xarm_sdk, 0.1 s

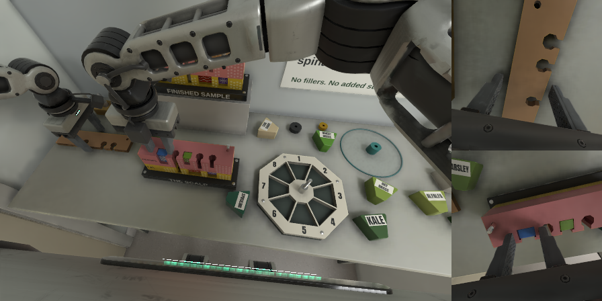R 338 173 120, 0 0 -100, -5 -100 0, 35. L 418 426 21, 1 0 -100, -100 3 -1, 67. Base. Head 5 57. Camera 110 6 481, 54 5 -84, 9 -100 0
right.set_servo_cartesian([338.2, 173.5, 119.9, -180.0, -0.1, -2.7])
right.set_gripper_position(268)
left.set_servo_cartesian([417.6, 425.5, 20.9, -179.7, -0.1, -91.8])
left.set_gripper_position(516)
base.move(0.0, 0.0, 0.0)
head.move(5.0, 57.1)

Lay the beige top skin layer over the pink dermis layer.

right.set_servo_cartesian([344.3, 159.9, 143.6, -180.1, -0.6, 2.1])
left.set_servo_cartesian([417.4, 425.8, 16.5, -179.7, 0.0, -91.8])
